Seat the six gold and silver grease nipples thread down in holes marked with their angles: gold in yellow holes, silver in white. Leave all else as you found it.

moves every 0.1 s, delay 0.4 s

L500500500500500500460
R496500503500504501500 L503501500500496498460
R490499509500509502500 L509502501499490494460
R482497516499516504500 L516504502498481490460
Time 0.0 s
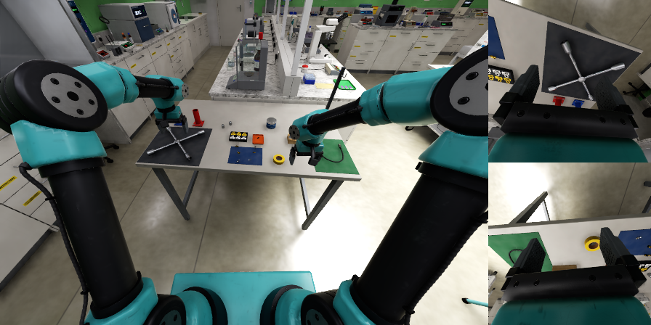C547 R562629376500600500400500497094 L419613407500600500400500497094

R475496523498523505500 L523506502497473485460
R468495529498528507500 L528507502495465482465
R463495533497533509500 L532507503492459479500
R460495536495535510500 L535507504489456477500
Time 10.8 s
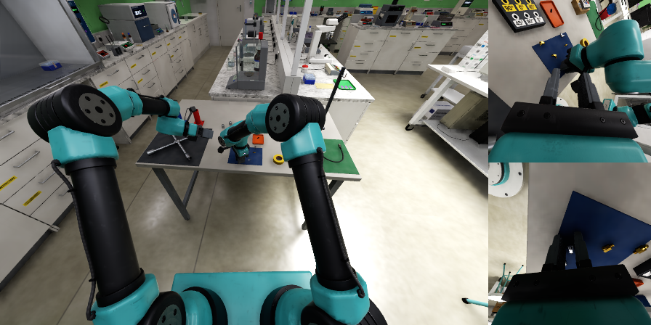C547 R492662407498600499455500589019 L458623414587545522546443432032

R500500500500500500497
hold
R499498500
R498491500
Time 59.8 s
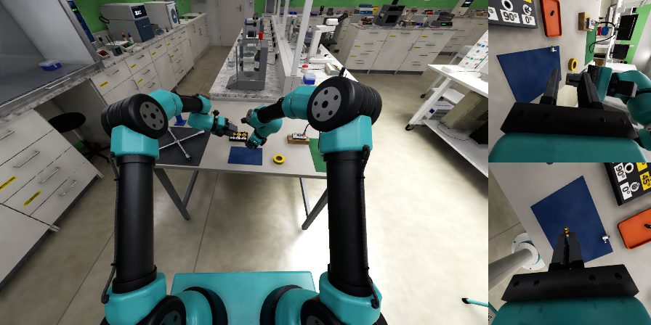C547 R503643417453586519541502591005 L488629429586548517551417477032

hold
hold
L504502497504505498488
L508504494508509497500
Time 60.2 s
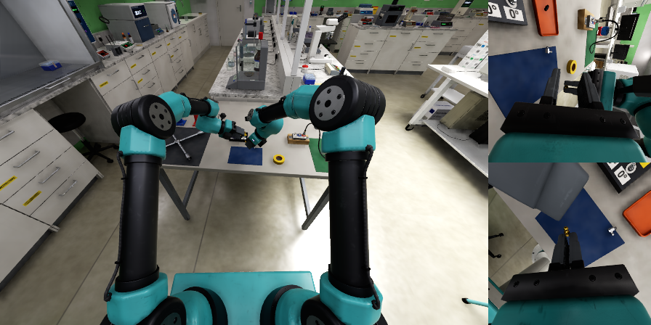C547 R503642416451584521556512582005 L496633428586548518551417477032

L510507493506507498500
L510509492
L508508493
L505505495
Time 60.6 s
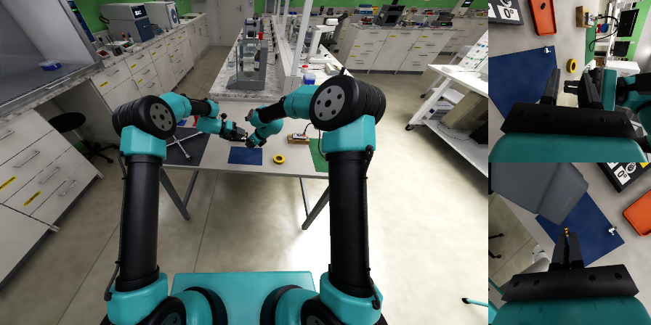C547 R503642416451584521556512582005 L497633427587546515549417471027

hold
hold
L500500500500500500480
hold
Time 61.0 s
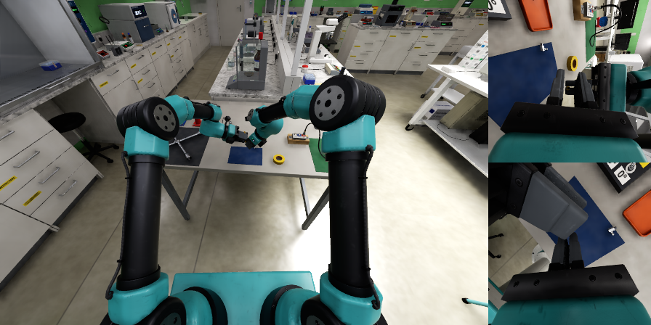C547 R503642416451584521556512582005 L501637424588545514546418466020

hold
hold
hold
hold
hold
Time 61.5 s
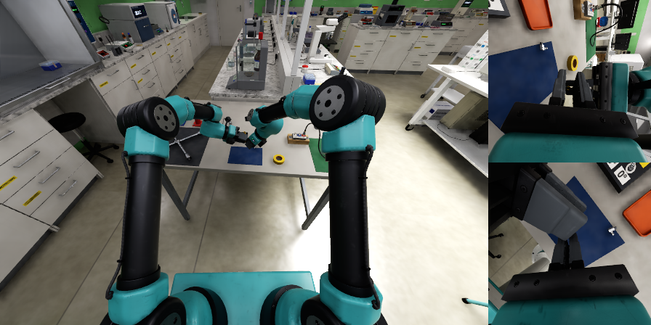C547 R503642416451584521556512582005 L501637423588545514546418466011

hold
R500499500500500500511
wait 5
R506497497 L498498503501500500500
R515490491 L494495509502501501500
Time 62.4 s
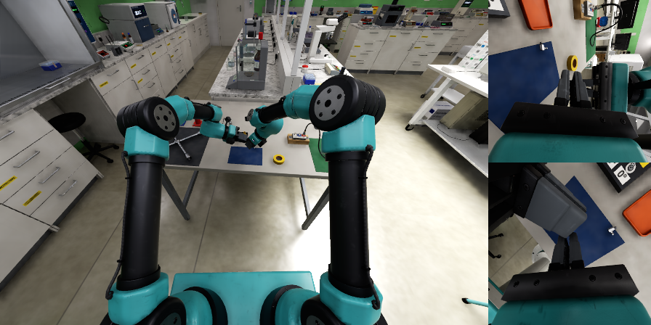C547 R503642416451584521556512582005 L501637423588545513546418467006

R523486488500499499516 L491496517506503505500
R528487490501496498500 L492502525512504511500
R525492497503487495500 L493507533519506516500
R515497503507475490500 L492510540524508520500
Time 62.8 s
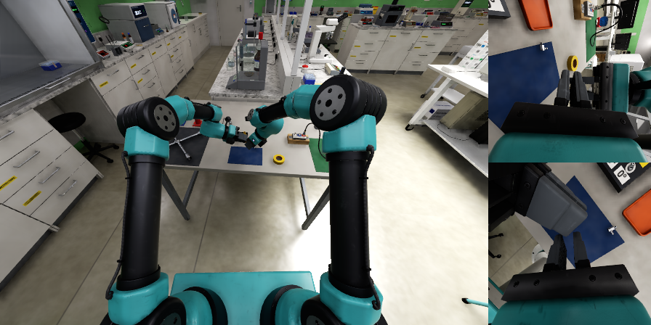C547 R504642416451584521556512582016 L501637424588545514546418466006

R507502508509467486500 L491511545526509523500
R505503511509464485500 L491510546527509523500
R505505513507463485500 L492510544526508522500
R504505515507463485500 L492509540524507520500
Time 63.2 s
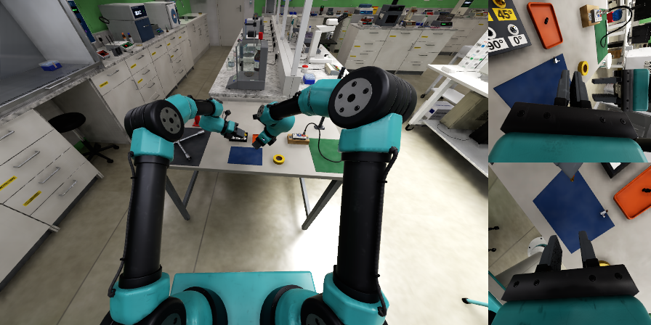C547 R514636412452586519549508587032 L497637434582554516554433450006

R505505515506464486500 L494511529518505515500
R505504516505463485500 L496517518511503509500
R505505516503464485500 L499517508504501504500
R505504516502465485500
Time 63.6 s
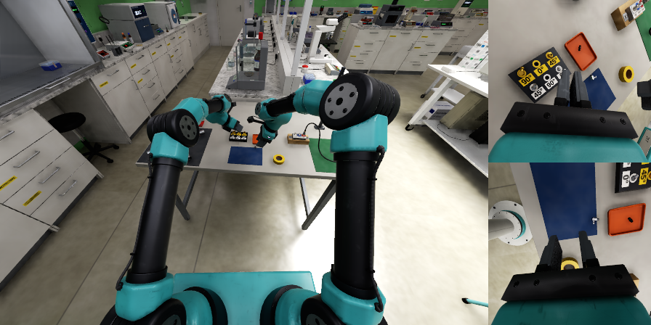C547 R517638417464593508497490599032 L493641453564570530561477424006

R505504514501470487500
R503503511500477490500
R502502507500486494500 L500501500
R501500503500494497500
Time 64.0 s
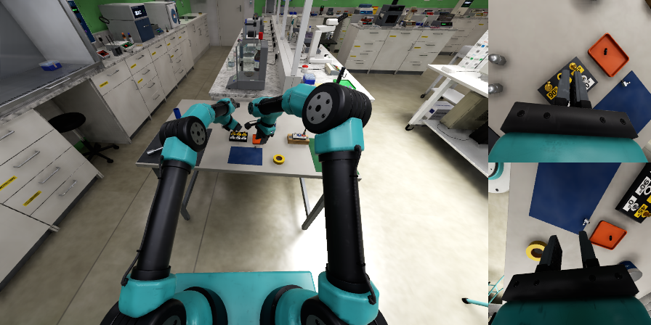C547 R519639423481598501449489585032 L491647461556573539558499419006

hold
hold
hold
L503501509
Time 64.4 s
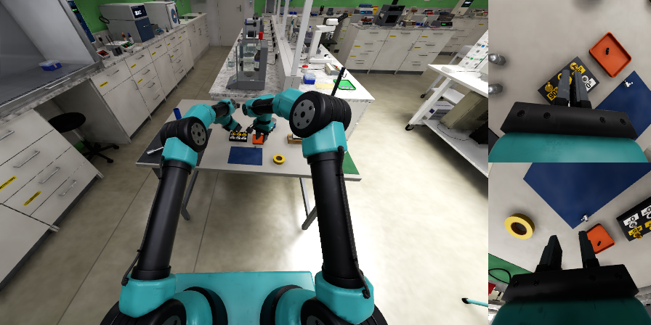C547 R521641428499600498417500556032 L491648462555573540558500419006

L506503517
L506508513
L503511506
L500511503
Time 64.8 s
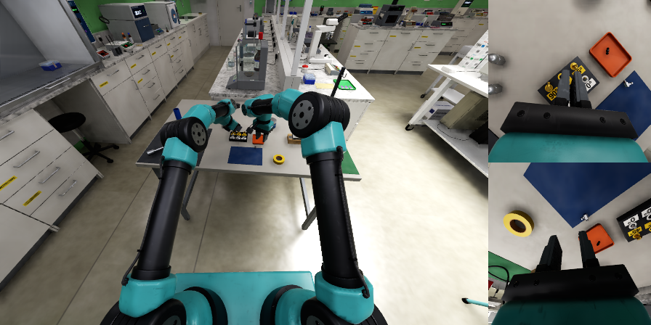C547 R521641429500600498417501555032 L491648462555573540558500419006

L500510501
L500506500
L500504500
L499505500
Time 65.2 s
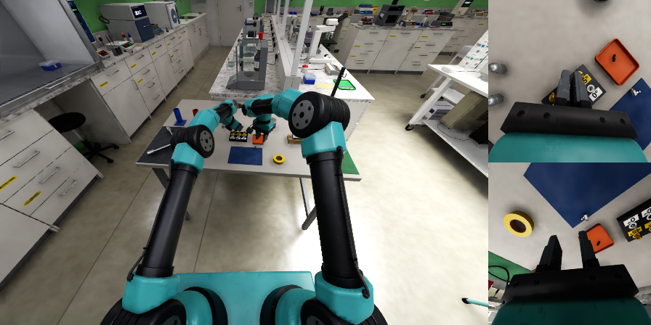C547 R521641429500600498417501555032 L493652467555574539558500419006

L500505500
L500504500
hold
hold
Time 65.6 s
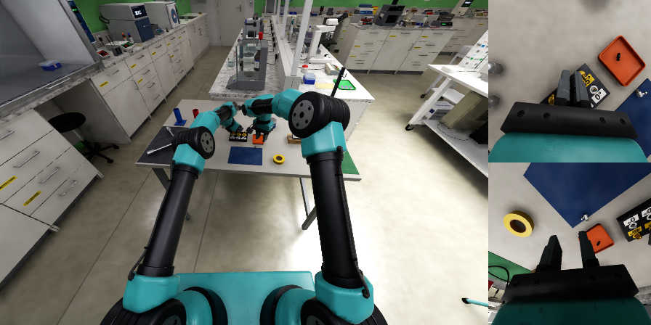C547 R521641429500600498417501555032 L493654467555573540558500419006

L500501500500500500512
hold
hold
hold
hold
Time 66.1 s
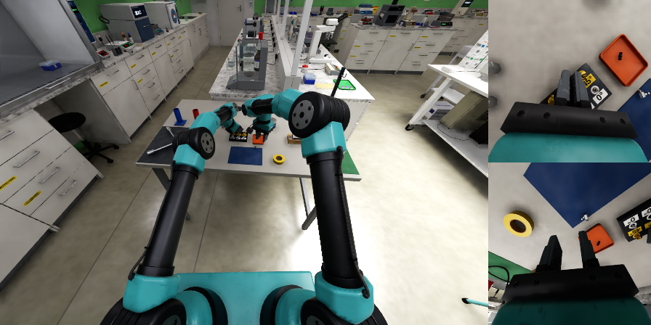C547 R521641429500600498417501555032 L493655467555573540558500419006

hold
R496509502500493500500 L500487500
R492519504500486500500 L499473498499500499514
R489527505500481501500 L496468493496497496500
R488530506500479501500 L492472487492493491500
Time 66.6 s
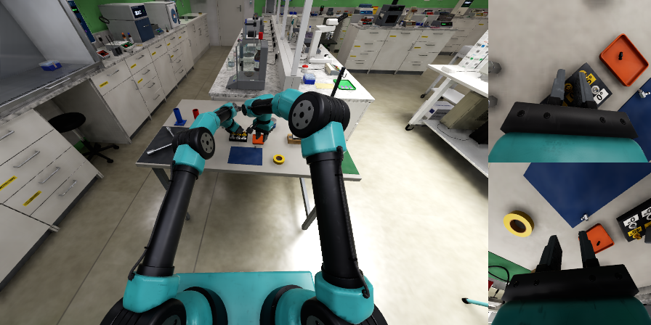C547 R521641429500600498417501555032 L493655467555573540558500419018

R489526505501481500500 L487478479486488484500
R491520504501485500500 L483484473481484479500
R495510502500492500500 L481488470479482478500
R499503501 L481489469478482477500
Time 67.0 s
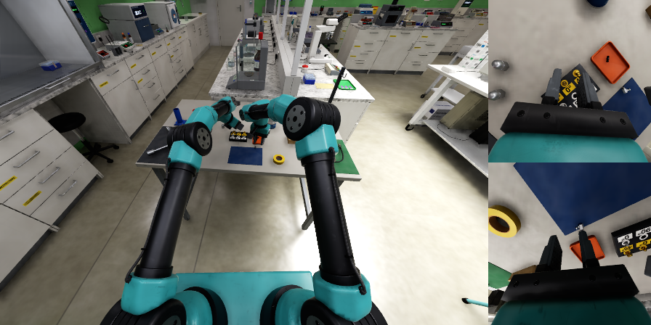C547 R517649430499600498407500536032 L492645465557573538561494421032

L480489469478482477500
L481490470478483478500
L482490472480484480500
L484491476482485482500
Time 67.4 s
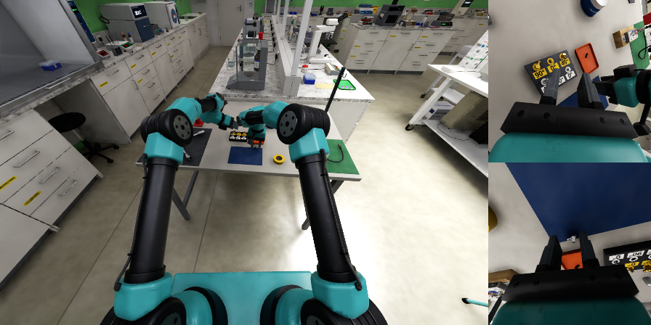C547 R514656432500600498402500518032 L485638453569563535570455444032

L487493482486488486500
L491496487490492490500
L496498493494496494500
L498499498498499498500
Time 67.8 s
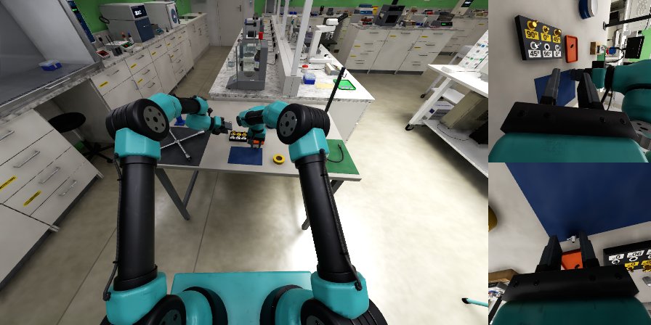C547 R514656432500600498402500519032 L477634441578551537560422480032

hold
hold
L507499492503507501500
L515497483506514502500
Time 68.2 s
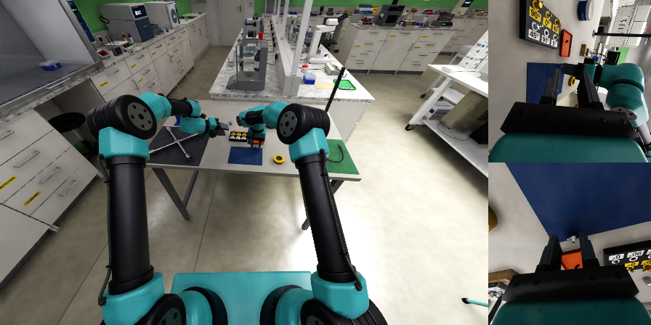C547 R514656432500600498402500519032 L474632436580545539550414497032

L521495476507519502500
L523494474508522503500
L520495476508520503500
R500500500500501500490 L515496482506515502500
R501500500500509500500 L508498490503508501500
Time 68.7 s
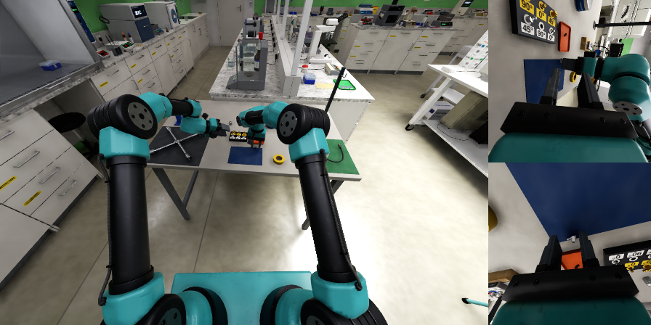C547 R514656432500600498402500519032 L477631433583545533551415487032

R503500500500519500500 L503499497501503500500
R504500500500529499500
R505500501501538498500
R505500501501544498500
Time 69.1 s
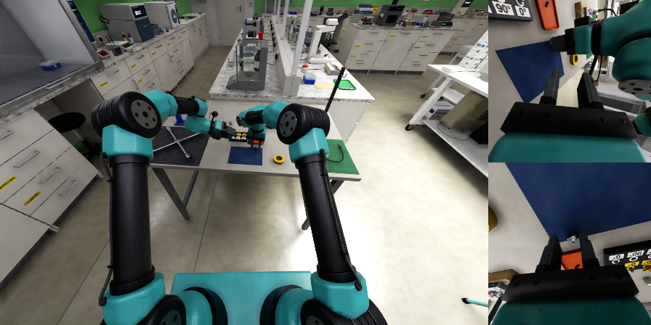C547 R514656432500600498402500519032 L485629424588546516548419466032

R506500501501547499500
R506500500501549499500
R506500500501548498500
R505500501501544498500
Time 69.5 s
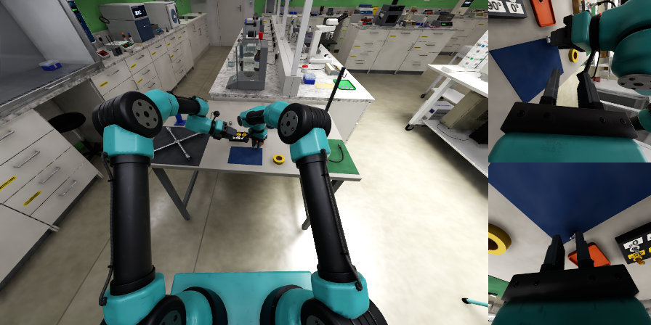C547 R516656432501600499418501558022 L486629422588546512547420462032

R505500501501538499500
R504500501501530499500
R502500500501520499500
R501500500501510500500
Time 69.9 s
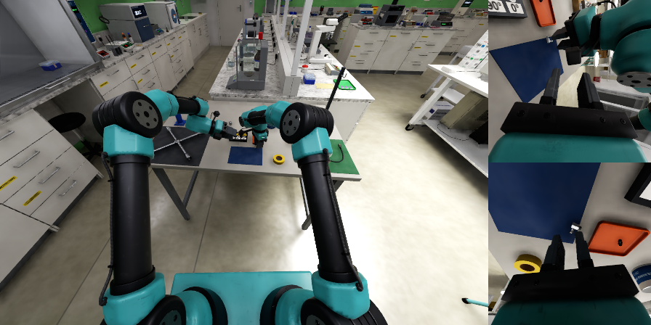C547 R518656432502600499476501597022 L486629422588546512547420462032

R500499500500503500500
hold
hold
R499500501500489501510 L494502508497493499500
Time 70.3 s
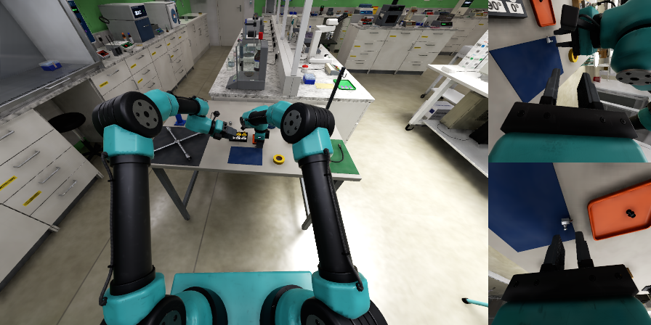C547 R520656432503600499519500598022 L486629422588546512547420462032

R498500502500476501500 L486504517494486498500
R496501503500463501500 L479505524492481498500
R494500503500454501500 L477505527492478497500
R494500503500449500500 L480505524493480497500
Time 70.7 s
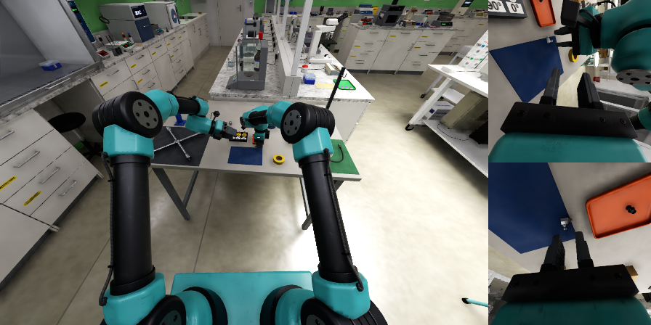C547 R520656432503600499524500597022 L486629422588546512547420462032

R494500504500449500500 L485504518494485498500
R494501504500450500500 L491502510497491499500
R495501503500453500500 L496501503499497500500
R496500503500462500500
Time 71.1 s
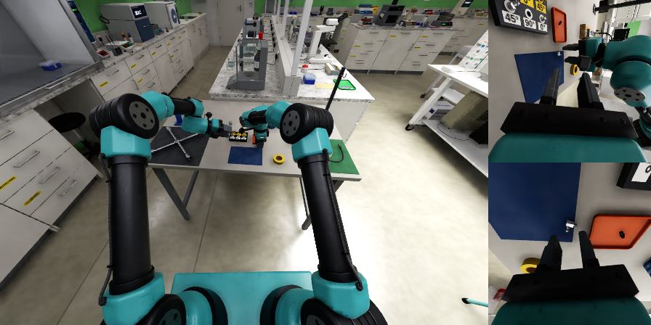C547 R518656433502600500474500596032 L478631431584545530551415484032

R497500502500472500500
R498500501500484500500
hold
hold
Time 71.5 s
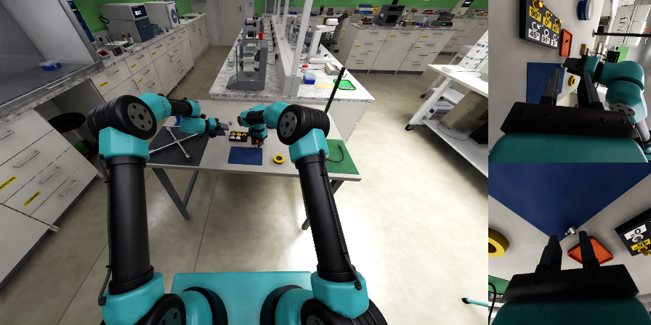C547 R516656435501600501420500560032 L474632436580545539550414496032

R500506500500497501500
R499512501500495501500
R500513501500496500500
R500509500
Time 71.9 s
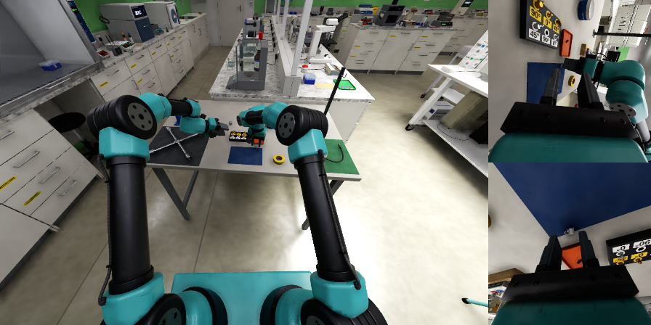C547 R515657435501600502404500528032 L474632436580545539551414496032

R500507500
R499506500
R500504500
hold
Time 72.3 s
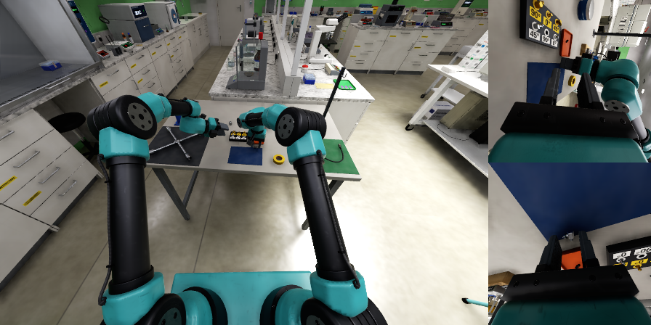C547 R515660436500600502403500523032 L474632436580545539551414496032

hold
R500501500
R500500500500500500496
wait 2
R500499500500500500496
hold
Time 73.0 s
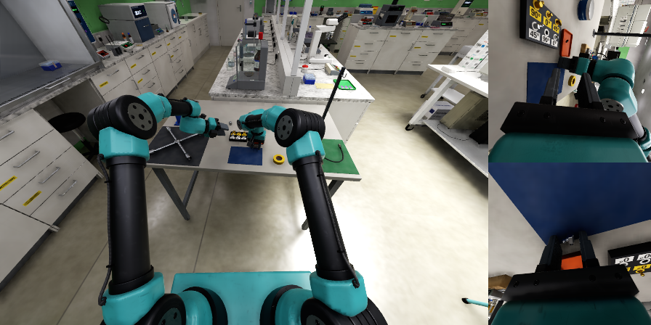C547 R515662436500600502403500523032 L474632436580545539551414496032

R500500500501500500496
hold
R500500500500500500496
hold
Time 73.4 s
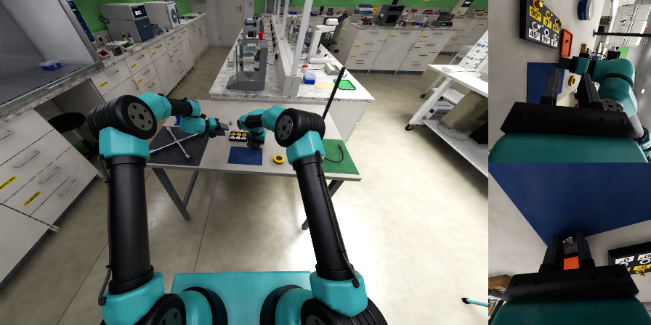C547 R515662436500600502403500523024 L474632436580545539551414496032

R500500500500500500496
hold
R500500500500500500497
hold
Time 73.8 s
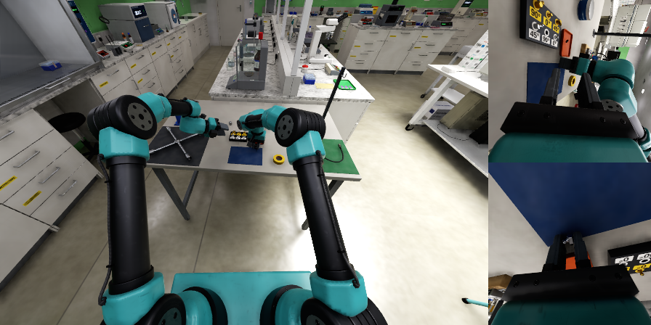C547 R515662436500600502403500523017 L474632436580545539551414496032

R500500500500500500497
R500498499
R500491495
R500485491
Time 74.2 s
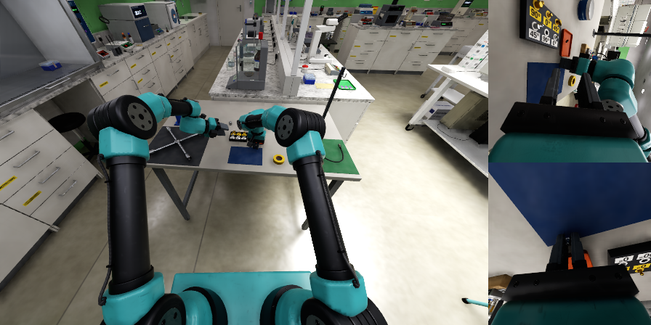C547 R515662436500600502403500523010 L474632436580545539551414496032

R500491487
R501502486
R500510491
R500511496
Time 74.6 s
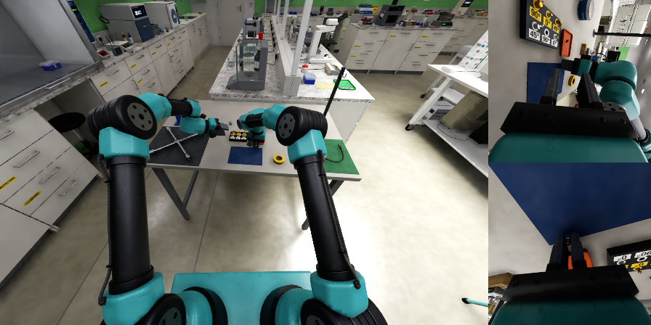C547 R515660434500600502403500523009 L474632436580545539551414496032

R500508499
hold
hold
hold
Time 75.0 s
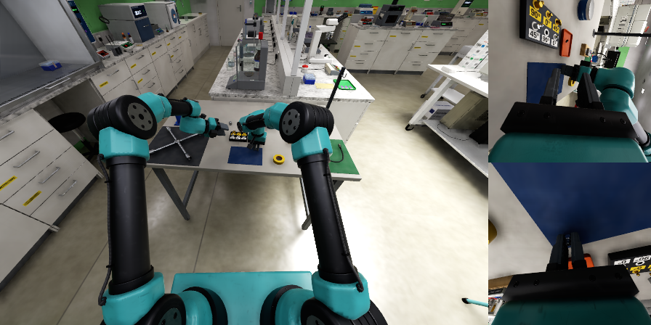C547 R515661430500600502403500523009 L474632436580545539551414496032

R500500500500500500522
hold
hold
hold
hold
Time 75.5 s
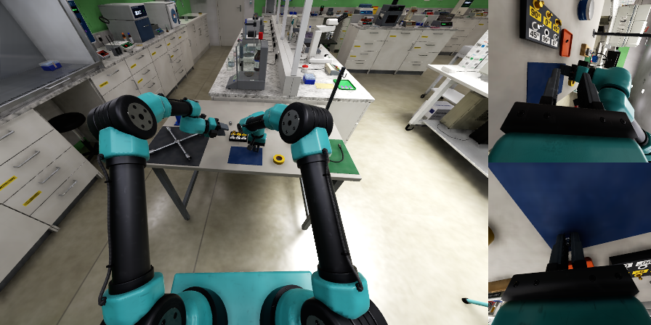C547 R515662430500600502403500523009 L474632436580545539551414496032

hold
R500495501
R500486501
R500483505500500500496
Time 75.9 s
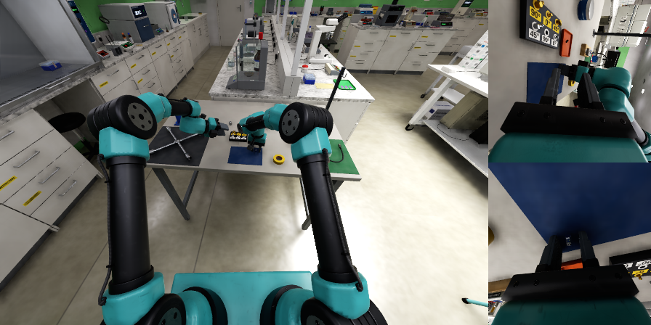C547 R515662430500600502403500523031 L474632436580545539551414496032

R500489512
R500496513
R500499507501500500496
hold
R500500500
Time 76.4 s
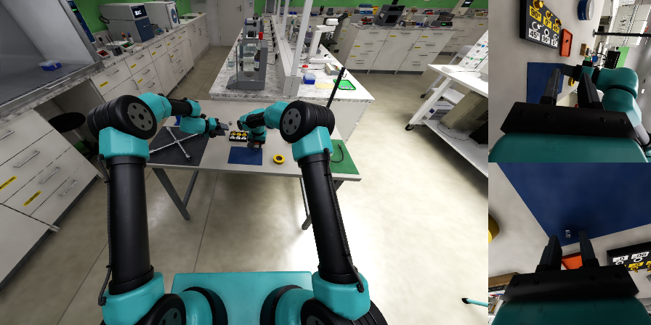C547 R515657431500600503403500523031 L474632436580545539551414496032

hold
hold
hold
R502509500500502500500
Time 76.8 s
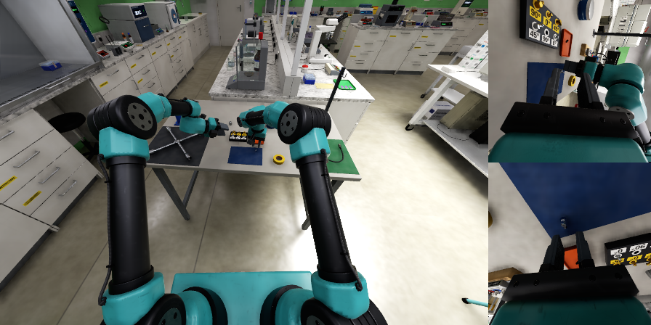C547 R515656434500600503403499523023 L474632436580545539551414496032

R504517499500504500500
R504516499
R501509500
R500504500
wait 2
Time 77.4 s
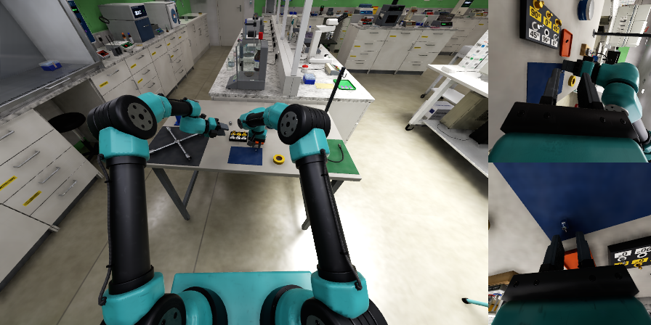C547 R516660434500600503403500526023 L474632436580545539551414496032

R500500500500500500477
hold
hold
hold
hold
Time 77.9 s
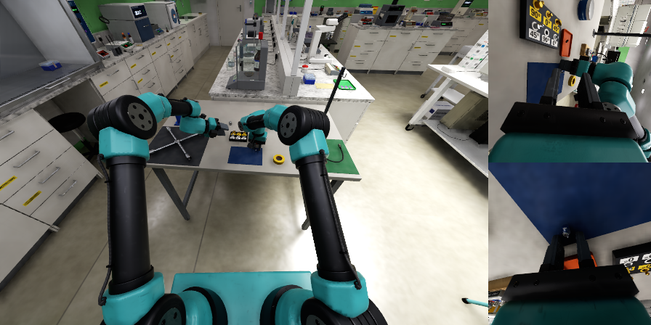C547 R516662434500600503404500526023 L474632436580545539551414496032

hold
hold
hold
R499487500
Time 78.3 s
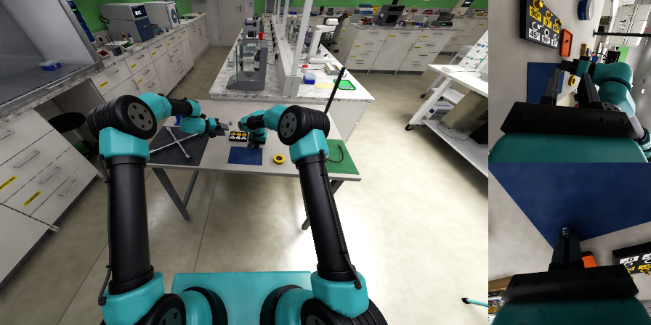C547 R516662434500600503404500526004 L474632436580545539551414496032

R498476498499502500500
R495476494494510504500
R492486490489519508500
R488490487485526511500
R486493485482529513500 L501500500501501500500
R484494484479531514500 L505497495505505502500
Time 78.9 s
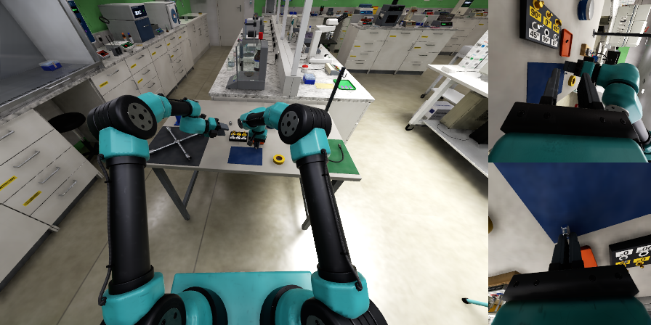C547 R516657433500600503404500528004 L474632436580545539551414496032

R484494483478530514500 L509494490510511505500
R483493483477529514500 L514490484516518507500
R483492483476528515500 L517488481520522507500
R483492483474527515500 L518487480522524506500
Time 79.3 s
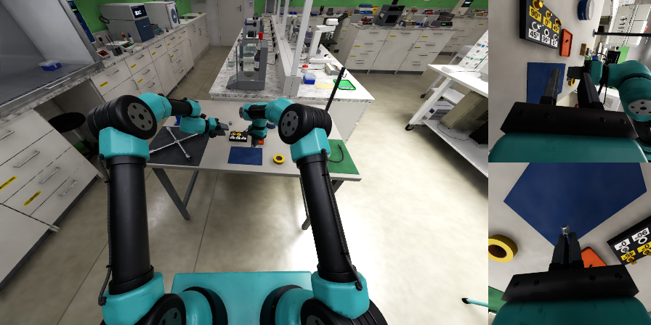C547 R511652428483597485420495560004 L474632436580545539550414496032

R483491484473525516500 L518489480522524506500
R483491485473522516500 L517494482519520504500
R485491486475520515500 L516499484514514503500
R488493489479516513500 L515508487507508501500
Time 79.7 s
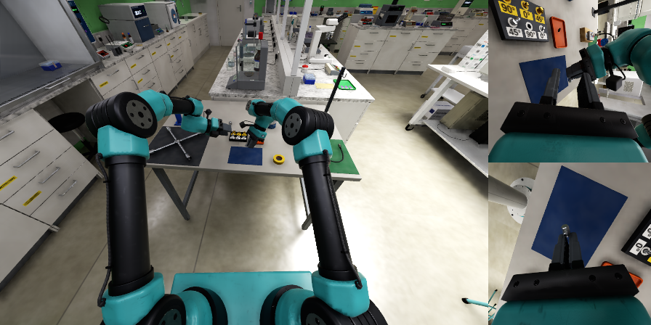C547 R504649421454583468453508588004 L479628430584545529553423465032

R492494492485510510500 L513513490
R496498496492505505500 L507511495
R499499498497502502500 L503503498500500500500
hold
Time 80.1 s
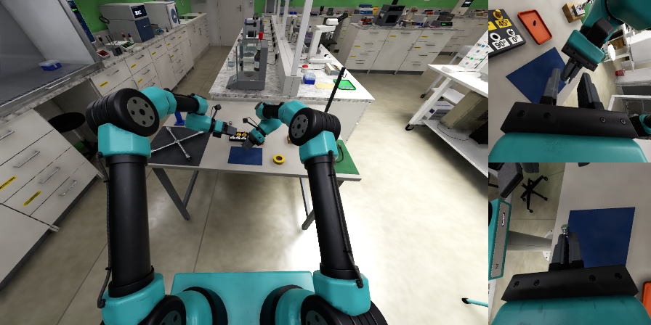C547 R497645414426555461479536591004 L487625422588545516543442431032

hold
L502506498499497500488
L505511495498495500500
L507512495498497500500
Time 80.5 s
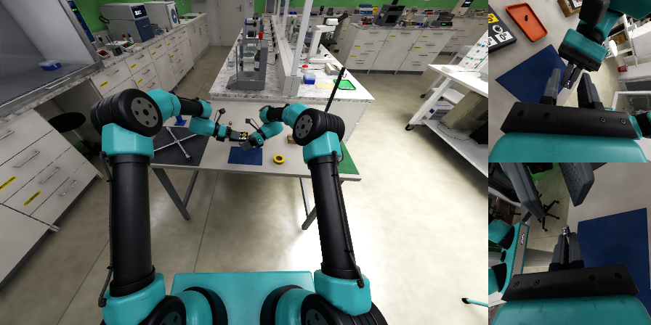C547 R494643412418543462484547587004 L491629419588544515541443429032

L508511496
L506508497
L504505498
hold
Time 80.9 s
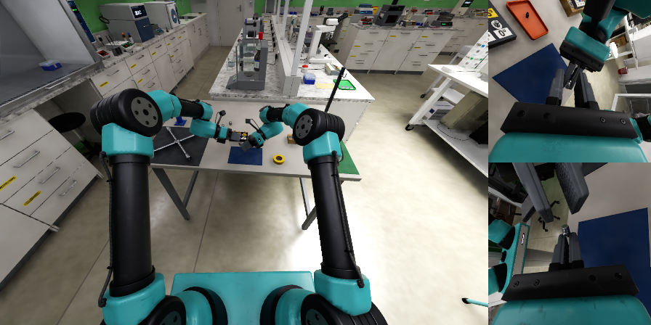C547 R494643412418542462484547587004 L492632418588545518543442431020

hold
L500500500500500500480
hold
hold
